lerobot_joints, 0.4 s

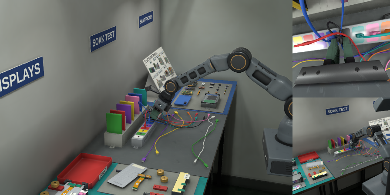R joints 9 50 73 5 27 -8, 710 -97 75, 50 -4 -87, -9 -100 -1, 13. Torso joints 503. Base. Camera 374 1641 802, 20 -92 -34, -98 -21 0
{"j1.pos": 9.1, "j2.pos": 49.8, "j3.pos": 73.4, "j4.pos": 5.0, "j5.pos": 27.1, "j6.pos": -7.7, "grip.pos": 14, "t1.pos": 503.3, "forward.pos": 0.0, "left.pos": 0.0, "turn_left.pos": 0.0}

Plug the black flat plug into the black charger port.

{"j1.pos": 9.6, "j2.pos": 47.7, "j3.pos": 77.3, "j4.pos": 5.9, "j5.pos": 25.4, "j6.pos": -9.0, "grip.pos": 0, "t1.pos": 503.3, "forward.pos": 0.0, "left.pos": 0.0, "turn_left.pos": 0.0}
